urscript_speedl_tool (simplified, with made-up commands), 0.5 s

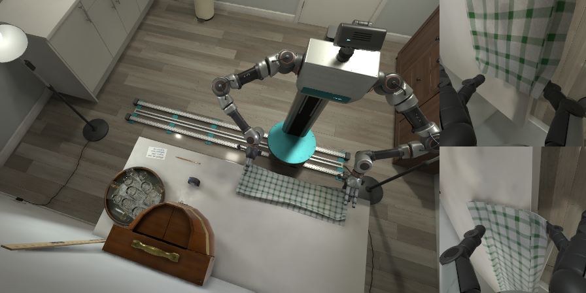R 134 1456 496, -19 79 -58, 24 61 75, 92, tips 0 -56 145, 23 103 129, 0 54 147, -23 101 131. L 702 1456 312, -19 79 -58, 24 61 75, 93, tips 0 56 145, 23 -103 129, 0 -54 147, -23 -102 130. Base. Camera 2272, -3 92 40, 100 3 0

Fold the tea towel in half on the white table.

right: speedl(in_tool([0.001, 0.002, -0.004, 0.00, 0.00, 0.00]), a=5)
right: rq_move(118)
right: set_thumb([0.000, 0.024, 0.001])
right: set_index([0.000, 0.000, 0.000])
right: set_middle([0.000, -0.029, 0.000])
right: set_ring([0.000, 0.000, 0.000])
left: speedl(in_tool([-0.001, 0.001, -0.006, 0.00, 0.00, 0.00]), a=5)
left: rq_move(119)
left: set_thumb([0.000, -0.025, 0.000])
left: set_index([0.000, 0.000, 0.000])
left: set_middle([0.000, 0.028, -0.002])
left: set_ring([0.000, 0.000, 0.000])
set_base([0.000, 0.000, 0.000])
